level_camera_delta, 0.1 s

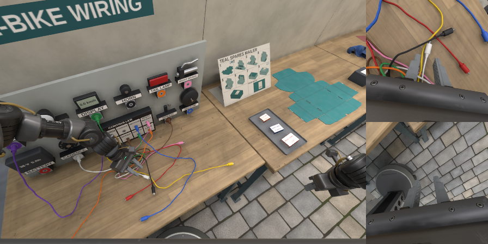R 489 642 196, -1 100 10, 99 0 10, 28. L -209 738 302, 49 86 -17, -34 0 -94, 28. Base. Head 0 52. Camera 1595, 0 78 62, 100 0 0

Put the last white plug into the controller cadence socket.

R500500500 L508509496500501500500 B500500500
